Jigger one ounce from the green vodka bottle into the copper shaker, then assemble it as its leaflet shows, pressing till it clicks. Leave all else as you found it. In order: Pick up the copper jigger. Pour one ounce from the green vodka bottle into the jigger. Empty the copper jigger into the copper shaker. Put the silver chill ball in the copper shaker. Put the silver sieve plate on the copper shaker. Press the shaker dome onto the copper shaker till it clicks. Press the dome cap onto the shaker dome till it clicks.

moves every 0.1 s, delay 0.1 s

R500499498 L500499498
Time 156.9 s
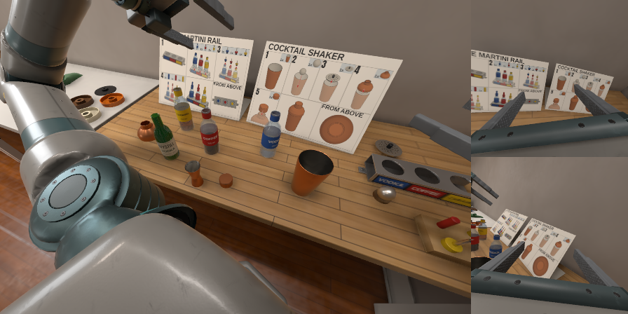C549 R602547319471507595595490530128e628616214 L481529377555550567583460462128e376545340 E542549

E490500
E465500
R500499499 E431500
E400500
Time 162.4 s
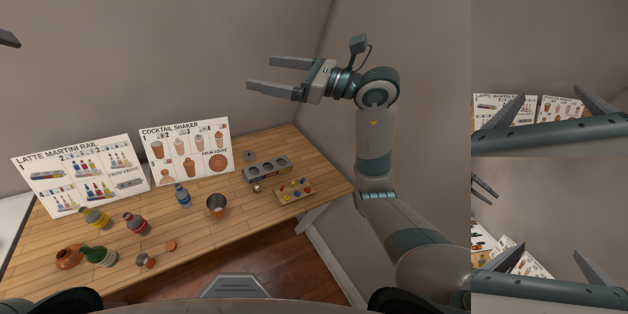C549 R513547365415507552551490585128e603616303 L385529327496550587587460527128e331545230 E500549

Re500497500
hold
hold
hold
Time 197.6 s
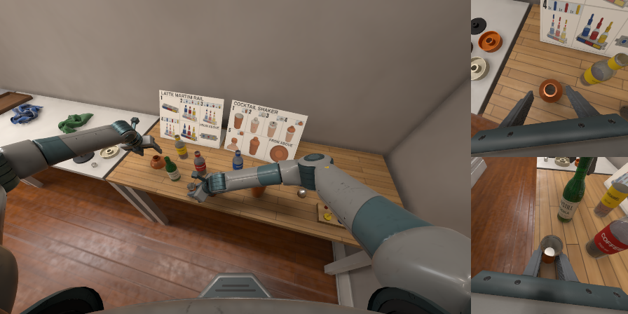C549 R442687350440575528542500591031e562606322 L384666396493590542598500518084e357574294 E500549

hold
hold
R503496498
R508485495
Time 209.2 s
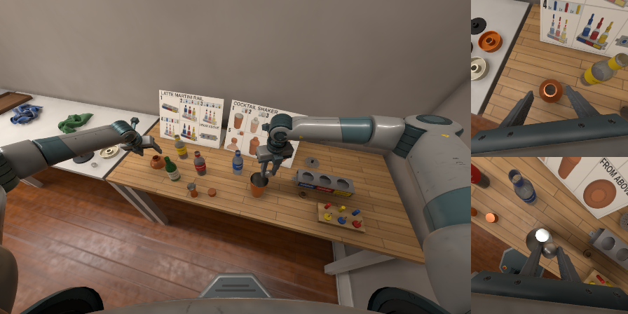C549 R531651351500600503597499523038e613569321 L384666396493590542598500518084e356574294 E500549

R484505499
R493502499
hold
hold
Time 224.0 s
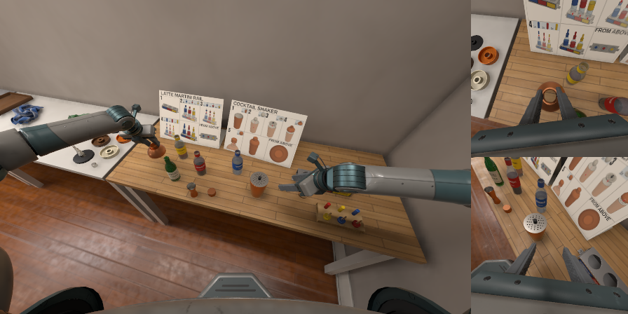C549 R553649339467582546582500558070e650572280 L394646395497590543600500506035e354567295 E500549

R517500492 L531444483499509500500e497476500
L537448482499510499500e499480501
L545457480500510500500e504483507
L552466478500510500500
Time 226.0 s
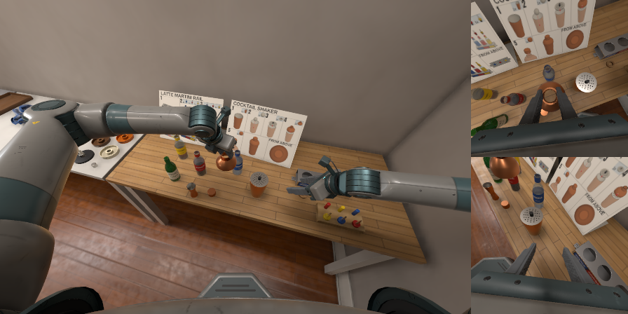C549 R559649337467582547582500558070e655569271 L491630361519591537588500453035e391563325 E500549

L560520481500507499500
L559520481500507499500
L555519482500506500500
L549516484500506500500
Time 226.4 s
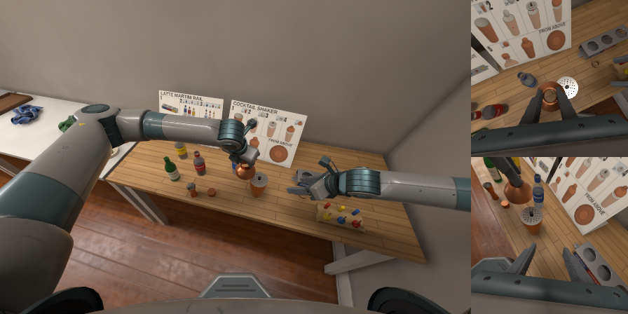C549 R559649337467582547582500558070e655569271 L512638356523591535584500446035e409569331 E500549

L538512488
L527509491501503499500
L515505494501502499500
hold
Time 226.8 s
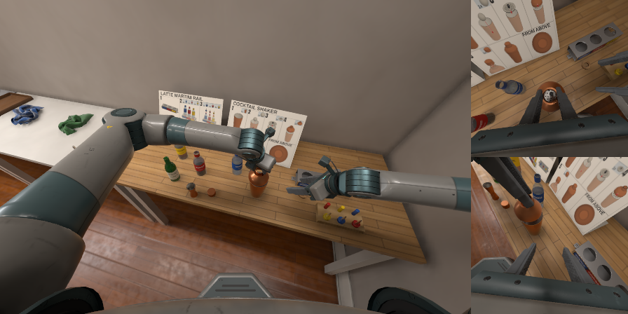C549 R559649337467582547582500558070e654569272 L525643352524591535582500442035e424574333 E500549

L501499498
hold
hold
hold
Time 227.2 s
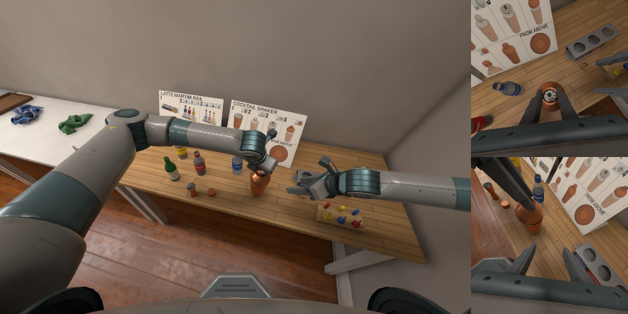C549 R559649337467582547582500558070e655569272 L526643352525591535581500442035e425574333 E500549

hold
hold
hold
hold
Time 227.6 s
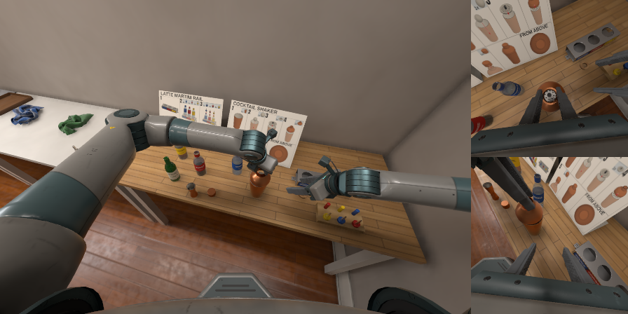C549 R559649337467582547582500558070e655569271 L526643352525591534581500442035e425574333 E500549

R498499498 L498498499
R497499498
hold
R498499499 L498499499
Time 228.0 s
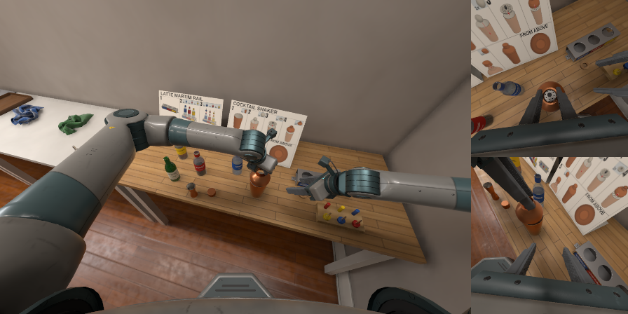C549 R558649336467582547582500558070e655569272 L526643352525591534581500442035e424574333 E500549

hold
hold
L503503499503500505500
L507507499507500509500
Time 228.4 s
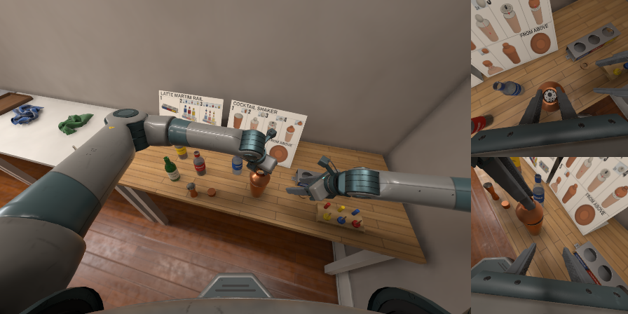C549 R558649336467582547582500558070e655569272 L526643352524591535581501442035e425574334 E500549

L509509498509500512500
L506509497509500512500
L502506498506500508500
L497505500
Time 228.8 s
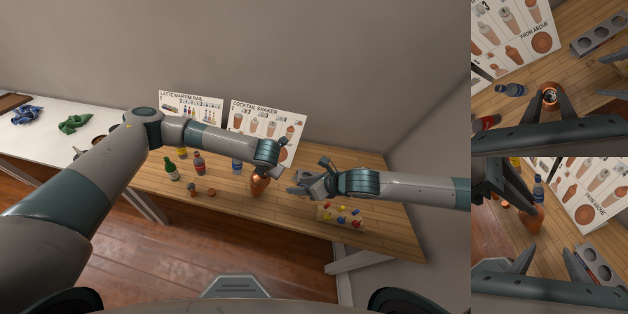C549 R558649336467582547582500558070e654569272 L528646351513589543580516442035e435573334 E500549

L493503502500500500500
L491502503498500497500
L493502503496500494500
L494502503495500493500
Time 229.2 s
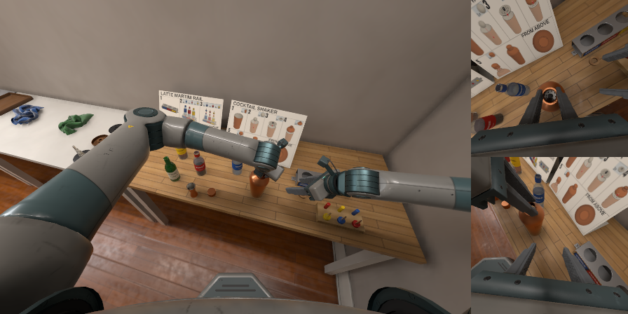C549 R558649337467582547582500558070e654569272 L527648352513589543580516442035e436573334 E500549

L496502502495500493500
L497501501496500494510
L498501500498500496507
hold
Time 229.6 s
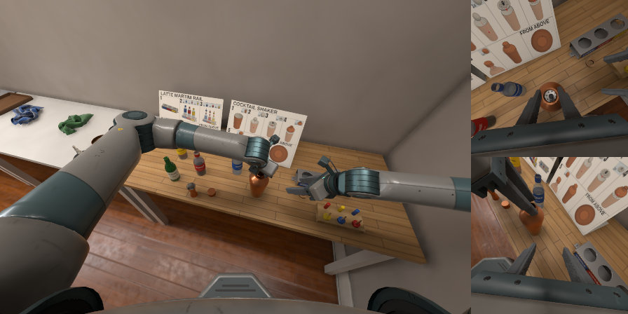C549 R558649337467582547582500558070e654569272 L526649353520591537581506442044e429575333 E500549

hold
hold
L499501499498500498500
L498503500497500496480
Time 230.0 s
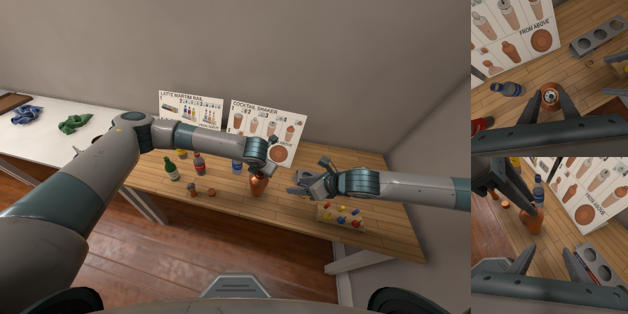C549 R558649337467582547582500558070e654569272 L525649353521590537581505442042e427576333 E500549

L497503500497500496500
hold
hold
L499503499
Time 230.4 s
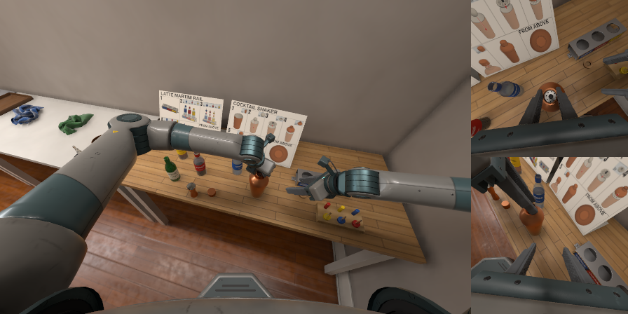C549 R558649337467582547582500558070e655569272 L525649354525590535581500441035e425577333 E500549

L499506499
L499510499
L498512499
L498514499
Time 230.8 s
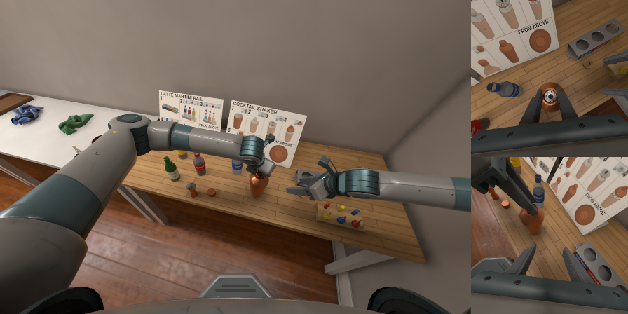C549 R558649337467582547582500558070e654569272 L526650354525590535581500441035e425577333 E500549

hold
hold
L498503498
L498498498
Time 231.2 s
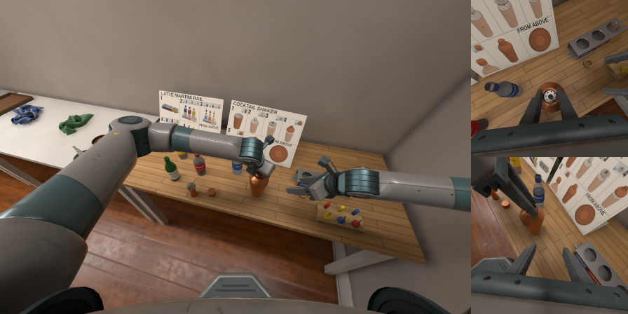C549 R558649337467582547582500558070e654569272 L526651354525590535581500441035e424579333 E500549

L498495498
L498493498
L499492498
hold
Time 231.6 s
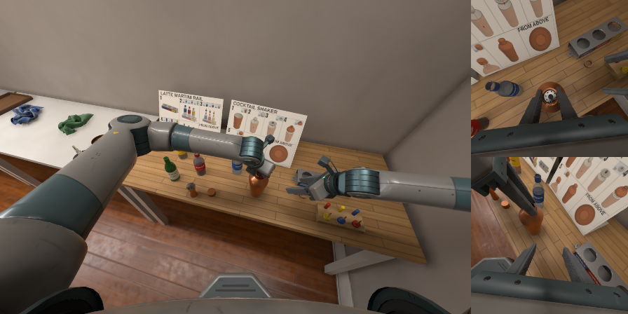C549 R558649336467582547582500558070e654569272 L525650353524591534581500441035e424577332 E500549

hold
hold
hold
L499501500
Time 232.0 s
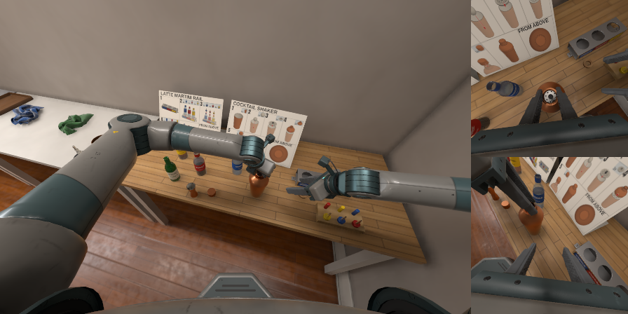C549 R558649336467582547582500558070e654569272 L525650353524591534581500441035e425577333 E500549

L499503499500500500523
L499504499
hold
hold
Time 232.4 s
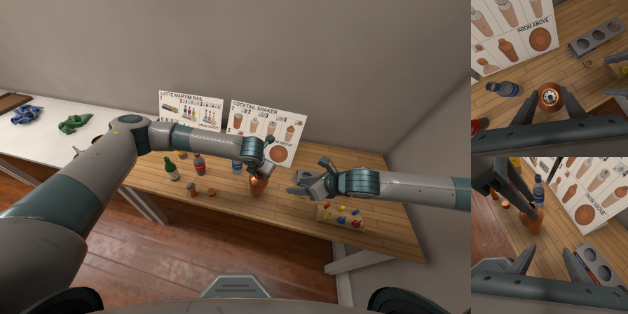C549 R558649336467582547582500558070e654569272 L525651353524591534581500441058e425578333 E500549

L498497498
L496486496
R497499499500500500503 L491472494
R485501501498500499500 L480461494501500499500
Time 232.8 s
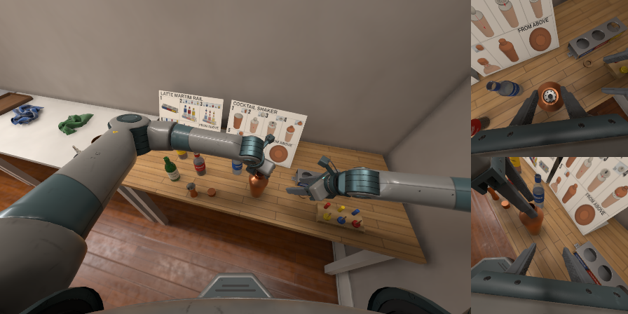C549 R558649336467582547582500558070e654569272 L525649353524591534581500441058e424577332 E500549

R471503503497500498500 L468455496502500498504
R454503501496499497500e469515552 L458455498503500497500
R443502497496498496504e462517559 L453455501504500497506
R437499492496497497500e455518560 L451455500504500497500
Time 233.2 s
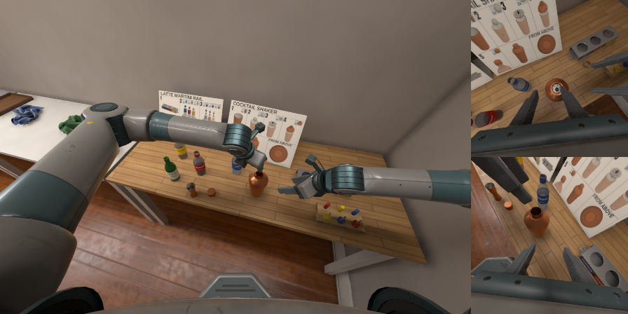C549 R548650337468584543581500558077e649573281 L514634352527589537581500441058e414569333 E500549

R436497487497497497500e450520558 L452455500504500497508
R435496485498497498500e445520555 L452455499504500497500
R435496484498497498504e440519553 L453455499504500498500
R434499487498497499500e435518549 L452455499503500498500
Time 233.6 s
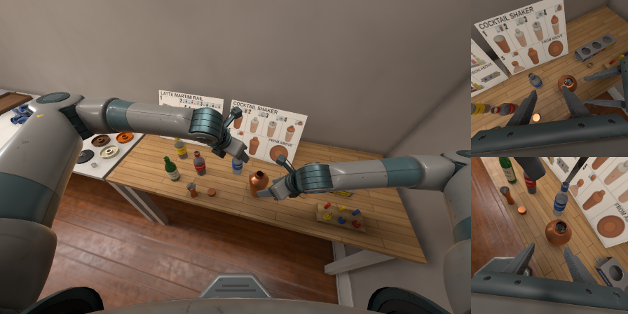C549 R524650333470587539579500562081e628581306 L496617352530586542581500441066e391557326 E500549

R434502491498496499500 L453456500503500498503
R435509498499495499500 L456459500503500497500
R437516505500494500500e441520527 L461465500503500498500
R442524513501494501500e449520519 L470472499502500498500
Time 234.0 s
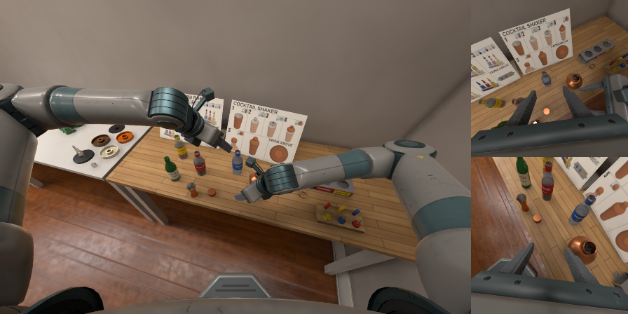C549 R504651331469588536576500565081e611586316 L483604352533583545581500441069e378550318 E500549

R447530520502493502503e457519513 L479479499502499499500
R452534525503492503500e463518508 L489487499
R455535528503492503500
R459534527503493503500
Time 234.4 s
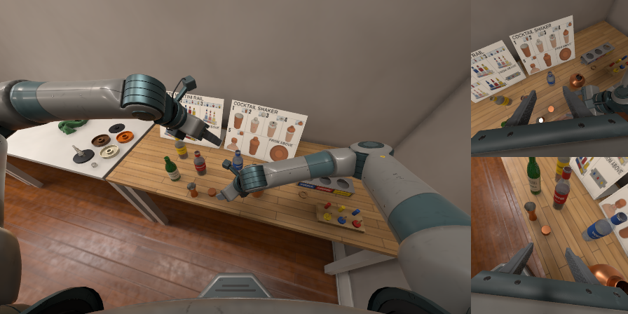C549 R485662338465587535570500571084e594592322 L476597352534582547581500442069e369546311 E500549

R464530524502494503500
R471524519502495503500
R479517514502496502500
R489509508
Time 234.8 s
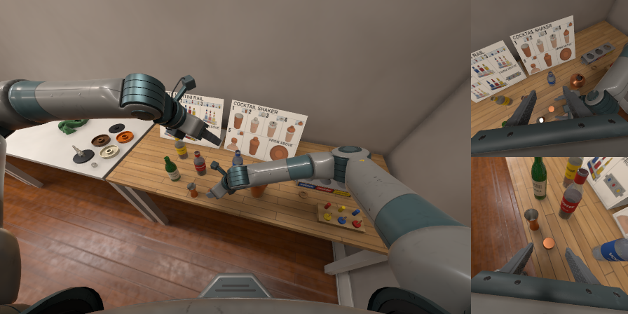C549 R473672346460585534565500576084e584598323 L475597352533582547582500442069e369546311 E500549

R496503503
hold
hold
hold
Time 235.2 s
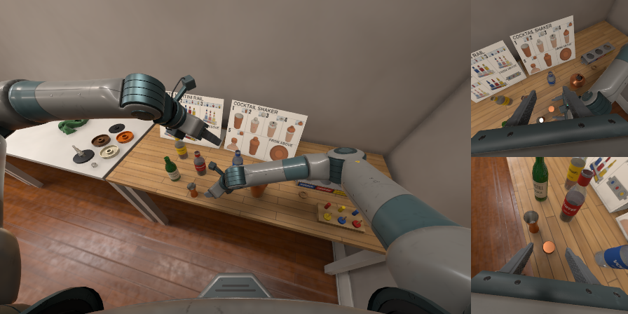C549 R471674347459585534564500577084e581599323 L475597352533582547582500442069e369546311 E500549

hold
R502500499 L502500499
R503500499 L503500499
hold
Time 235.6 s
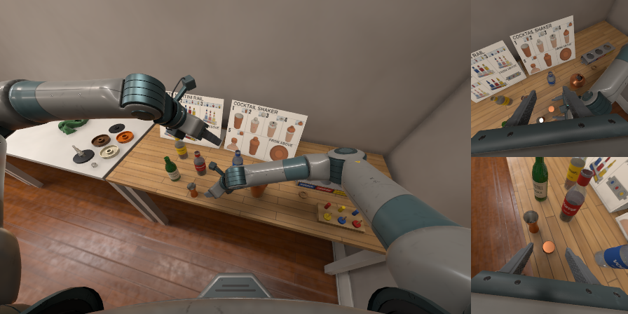C549 R471674348459585534564500577084e581600323 L476598352533582547582500442069e369546311 E500549

hold
hold
hold
R497510502500500500489e494502500
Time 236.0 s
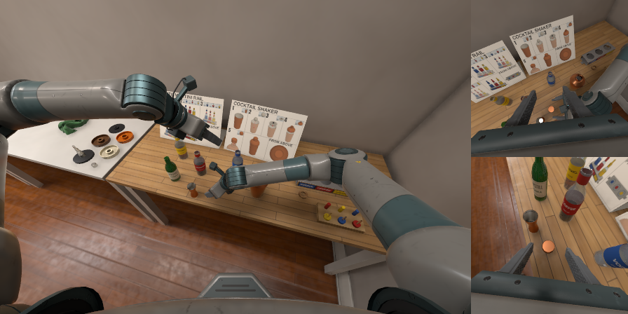C549 R471674347459585534564500577084e582600323 L476598352533582547582500442069e370546311 E500549

R493522504500500500484e488509498
R490530505e485513497
R491529505
R492523505
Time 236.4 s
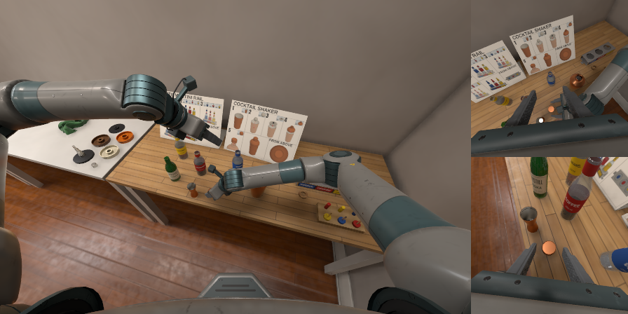C549 R469682349459585534564500577068e579602322 L476598352533582547582500442069e370546311 E500549

R495518504
R497511502
hold
hold
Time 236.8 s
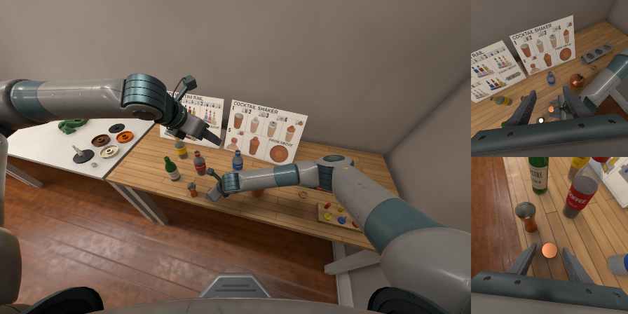C549 R467688351459585534564500577068e575606321 L476597352533582547582500442069e370546311 E500549

R501499499500500500461
hold
hold
hold
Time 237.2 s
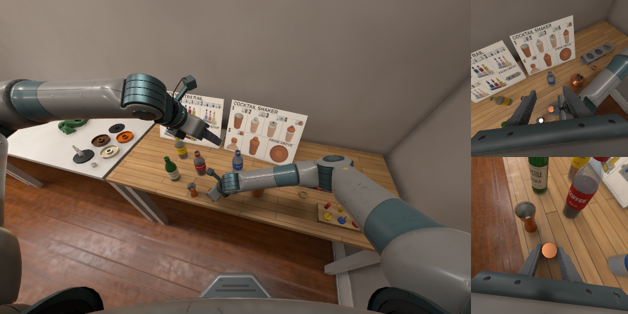C549 R467688351459585534564500577042e575606321 L476597352533582547582500442069e370546311 E500549

R501498499
R501489499
R502479498
R509467494501500501500
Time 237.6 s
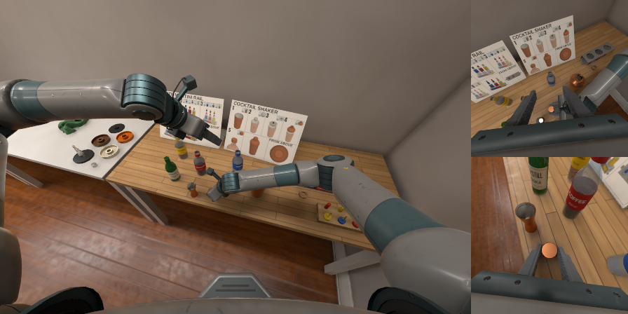C549 R467685351459585534564500577042e576605321 L476597352533582547582500442069e370546311 E500549

R516459488501499502500e524480505
R524453482502499502500e533477504
R529450479502499502500e537475502
R531449477502499502500e539476499
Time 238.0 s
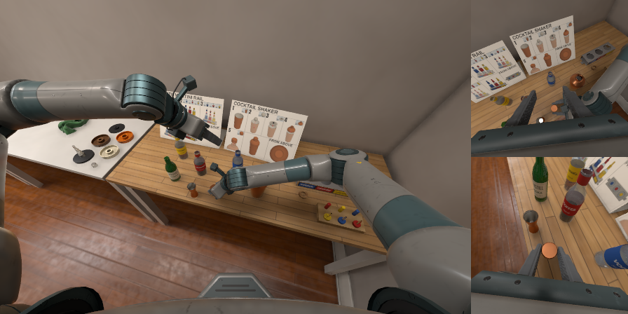C549 R472673347458583535564500577042e583600322 L476598352533582547581500442069e370546311 E500549

R531448476501499503500e539474498
R531448476501499503500
R532449477502499503500
R535450479502499503500
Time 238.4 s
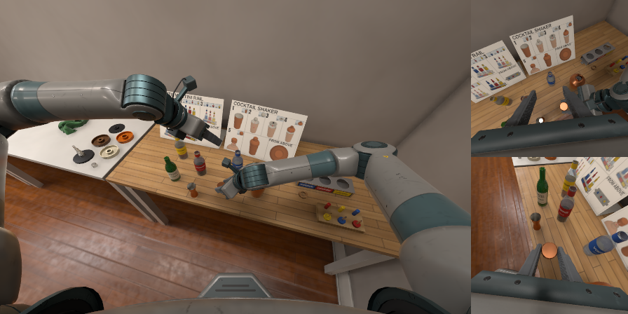C549 R483655339454581536563500578042e596592322 L476598352533582547581500442069e369546311 E500549

R539452484503499504500e546471486
R545459493504498505500e556470477
R550467503505498506500e564472467
R553477513506497508500e569477455
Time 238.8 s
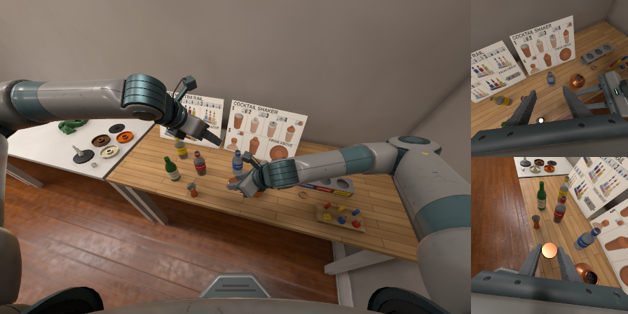C549 R497640335450577539562500579042e612583317 L476598352533582547581500442069e369546311 E500549

R555485521506497509500e567481447
R555492527507497509500e561482445
R553496529507498509500e551483448
R548501527507498508500e539485456
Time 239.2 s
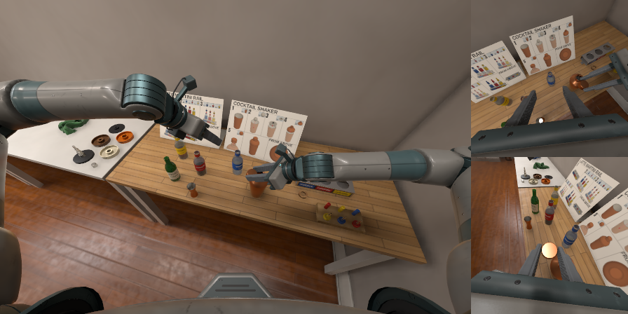C549 R515635343441569542559501581042e635575301 L476598352533582547581500442069e369546311 E500549

R539506522505498507500
R525513514 L499499499
R512517506502500502500
R503514501
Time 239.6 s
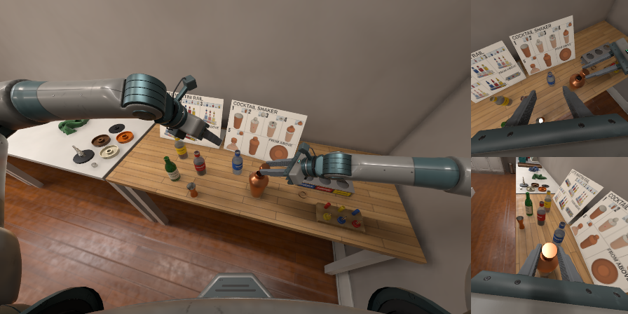C549 R528638350435562544557501582042e646572288 L476597353533582547582500442069e369546312 E500549

hold
hold
hold
hold
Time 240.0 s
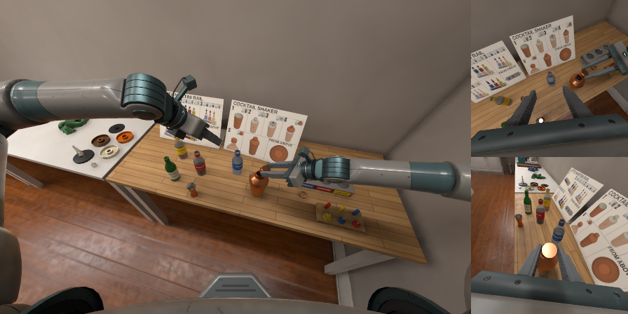C549 R528640350435561545557500582042e646574287 L476597352533582547582500442069e369546311 E500549

hold
R498499499
hold
hold
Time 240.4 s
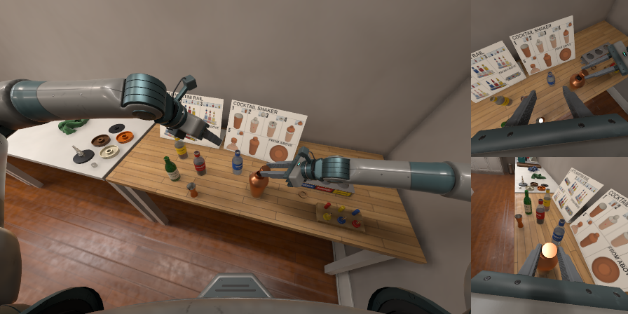C549 R528640350435561545557500582042e646574287 L476597353533582547582500442069e369546311 E500549

hold
hold
R494506498
R490513498
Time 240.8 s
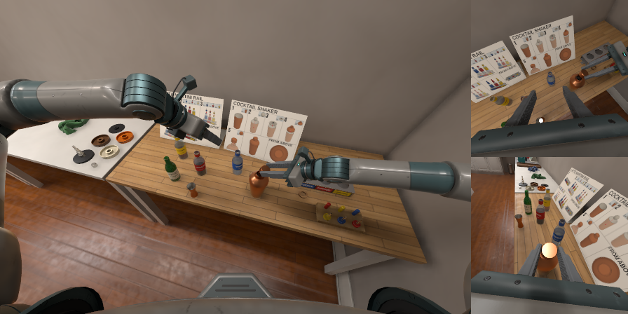C549 R528640350435561545557500582042e646574287 L476597352533582547582500442069e369546311 E500549

R488514500499500498500
R490510502498500496500
R491505503495500492500
R492503503492500489500e479478535
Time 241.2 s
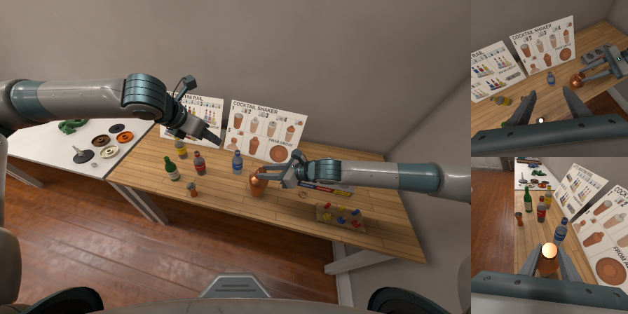C549 R524645351438565544557500582042e642577292 L476597353533582547582500442069e369546311 E500549

R493502503489500485500e474470542
R495503502488500483500e471467543
R498506500489499484500
R501508498491499487500
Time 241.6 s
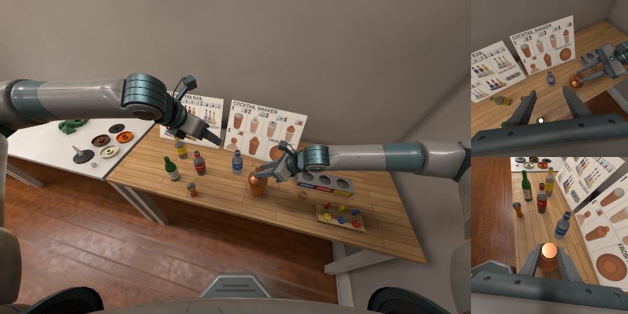C549 R522646352449578536558500582042e635570302 L476597352533582547582500442069e369546311 E500549

R502508497
R502507497
R501507497
R500507497500500500500
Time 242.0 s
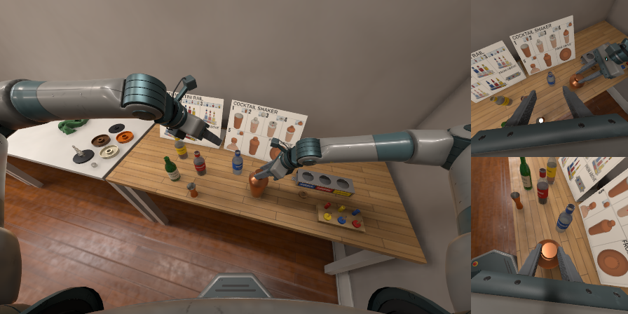C549 R523649352456585530557500582042e630566308 L476597352533582547582500442069e369546311 E500549

R500508498
R499510498
R499510498
R499509498
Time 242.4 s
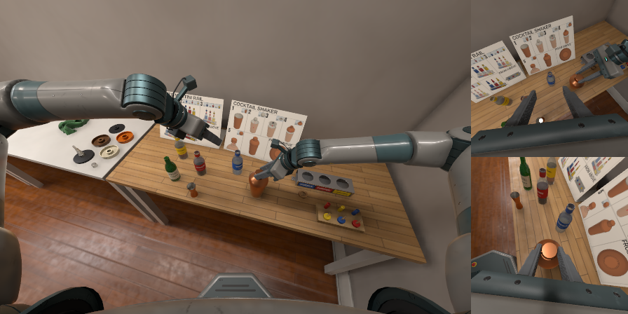C549 R523649352456584531557499582042e630567308 L476597353533582547582500442069e369546312 E500549

R500505498
R499501498
R499498498
R499495498
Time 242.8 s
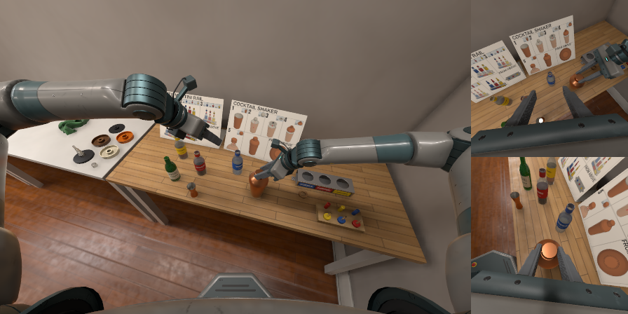C549 R523649352456584531557500582042e630567308 L476598353533582547582500442069e369546312 E500549

hold
hold
hold
R500497498
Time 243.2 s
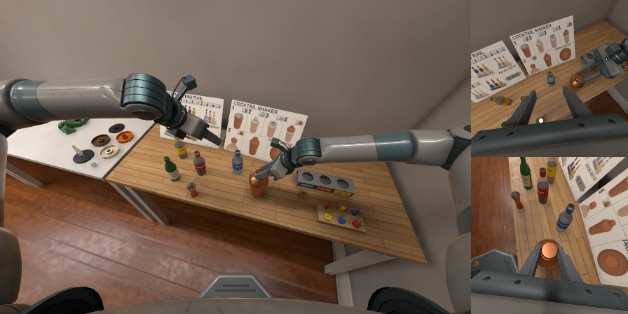C549 R523649351456585530557500582042e630566308 L476597352533582547581500442069e369546311 E500549

hold
hold
R500501499
R500503499500500500522
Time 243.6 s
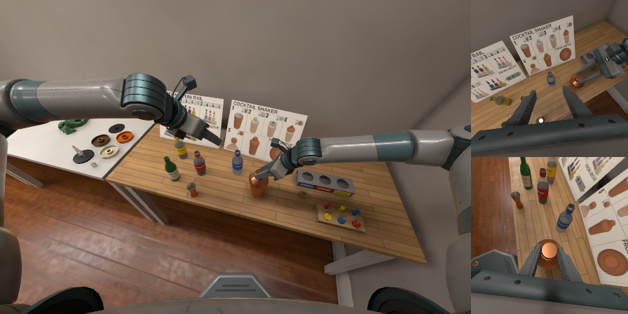C549 R523649351456585530557500582042e630566308 L476597352533582547582500442069e369546311 E500549

R499503499
hold
R500501498
R501498498
